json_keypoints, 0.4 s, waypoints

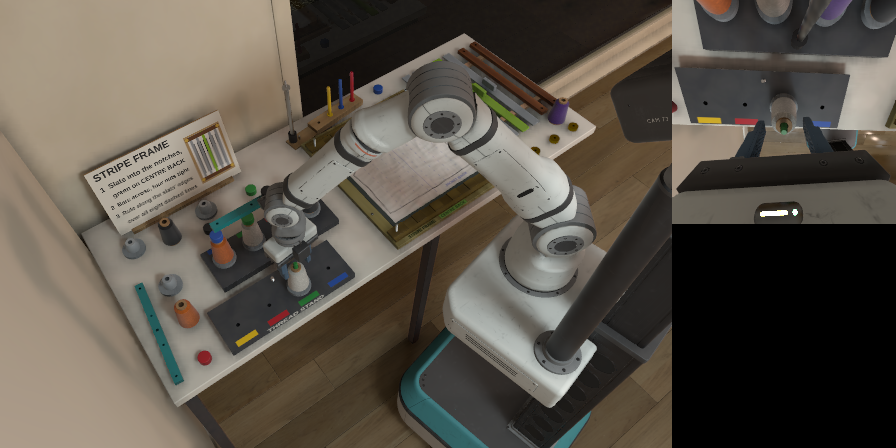R 456 351 920, 0 0 -100, -6 -100 0, 54. Base. Camera -84 731 1998, 42 -40 -82, -72 -69 -4
{"arm": {"points": [456.5, 351.7, 1040.1, 458.5, 388.1, 920.0, 454.0, 314.5, 920.2]}, "base": [0.0, 0.0, 0.000]}

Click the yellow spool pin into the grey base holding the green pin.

{"arm": {"points": [456.6, 337.4, 1080.4, 457.9, 374.4, 960.4, 453.3, 300.9, 960.3]}}
